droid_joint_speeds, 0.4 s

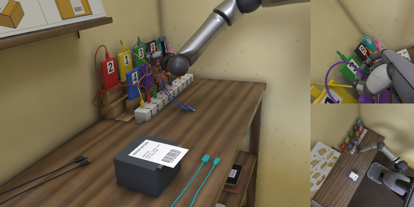R joints 87 24 49 73 11 85 40, 684 -219 186, 100 -6 -3, -6 -100 -2, 2, tips 15 29 90, 16 49 92, 6 37 53, -8 36 47. Torso joints 826. Base. Camera 160 702 419, 45 -81 -38, -89 -45 -8

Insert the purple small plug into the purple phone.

[-0.02, -0.02, 0.00, -0.04, 0.00, -0.02, 0.01, 1.00, 0.000, 0.000, 0.000, 0.000, 0.000, 0.000, 0.000, 0.000, 0.000, 0.000, 0.000, 0.000, 0.000, 0.000, 0.000, 0.000]
